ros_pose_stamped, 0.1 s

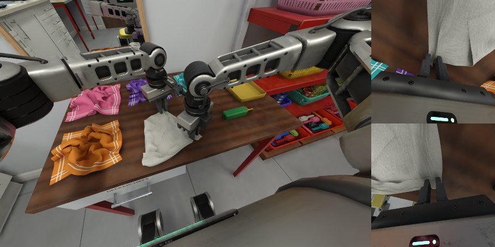R 342 -125 745, 1 0 -100, 54 -84 1, 14. L 498 -43 744, 0 0 -100, -37 93 0, 14. Base. Head -17 50. Camera 113 -23 1100, 61 -19 -77, -30 -96 0
right_pose: {position: {x: 0.3425, y: -0.1245, z: 0.7447}, orientation: {x: 0.959, y: 0.283, z: 0.002, w: 0.002}}
right_gripper: {position: 0.0136}
left_pose: {position: {x: 0.4983, y: -0.0434, z: 0.7437}, orientation: {x: -0.189, y: 0.982, z: 0.001, w: 0.002}}
left_gripper: {position: 0.0137}
base: {forward: 0.0000, left: 0.0000, turn_left: 0.000}
head: {pan: -0.300, tilt: 0.876}

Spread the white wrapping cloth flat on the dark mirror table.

right_pose: {position: {x: 0.3424, y: -0.1251, z: 0.7421}, orientation: {x: 0.959, y: 0.283, z: 0.000, w: 0.001}}
right_gripper: {position: 0.0130}
left_pose: {position: {x: 0.4985, y: -0.0434, z: 0.7417}, orientation: {x: -0.190, y: 0.982, z: 0.001, w: 0.001}}
left_gripper: {position: 0.0133}
